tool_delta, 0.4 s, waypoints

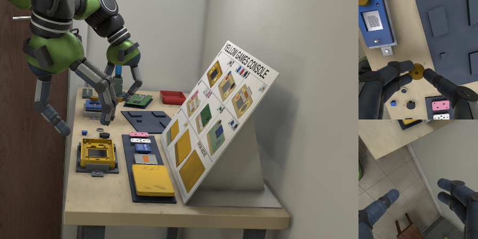R -126 254 890, 45 89 1, 87 -44 -22, 59, tips 0 -38 145, 12 38 147, -12 38 147. L -126 367 1560, 0 100 0, 100 0 -9, 15, tips 0 16 145, 12 -16 146, -12 -16 146. Base. Camera 443, 2 26 97, 100 -9 0

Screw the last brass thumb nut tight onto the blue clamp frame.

R500500500500500500501t500500500i500501500m500501500 L532436502500501421485t500493498i500506498m500506498 B500500500
